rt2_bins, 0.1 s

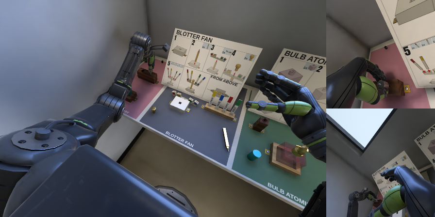R 411 -45 328, 9 100 -4, 99 -8 8, 96, tips 15 -12 123, 21 106 124, 4 106 125, -13 107 122, -28 104 102. L 624 419 94, -1 2 -100, -91 -41 0, 16, tips 15 -29 124, 23 -59 125, 6 -63 125, -10 -41 58, -21 -41 53. Base. Camera 88 38 556, 54 30 -79, 49 -87 0

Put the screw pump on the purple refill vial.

0 128 128 128 128 128 128 0 128 128 128 128 128 128 128 128 128 128 128 128 128 128 128 125 128 140 128 128 130 251 128 128 128 128 128 128 128 128 128 128 127 126 128 127 127 128 128 128
